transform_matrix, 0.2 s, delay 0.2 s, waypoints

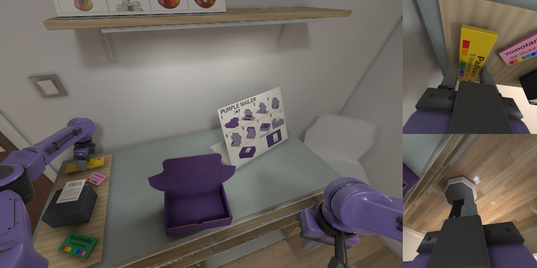R 338 -210 972, 0 0 -100, 0 -100 0, 0. L 483 677 859, -18 29 -94, -86 -51 0, 51. Base. Head 14 41. Camera 133 21 1467, 74 19 -65, 24 -97 0
right matrix: 1.000 -0.001 -0.002 0.338 -0.001 -1.000 0.004 -0.210 -0.002 -0.004 -1.000 0.972; gripper: 0.000
left matrix: 0.477 -0.861 -0.175 0.483 -0.810 -0.508 0.293 0.677 -0.341 0.002 -0.940 0.859; gripper: 0.051
base: 0.000 0.000 0.000
head: 0.247 0.707

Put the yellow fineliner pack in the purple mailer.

right matrix: 1.000 -0.001 -0.001 0.338 -0.001 -1.000 0.004 -0.210 -0.001 -0.004 -1.000 0.973
left matrix: 0.476 -0.862 -0.173 0.485 -0.810 -0.507 0.295 0.660 -0.342 0.000 -0.940 0.955; gripper: 0.048
head: 0.232 0.712
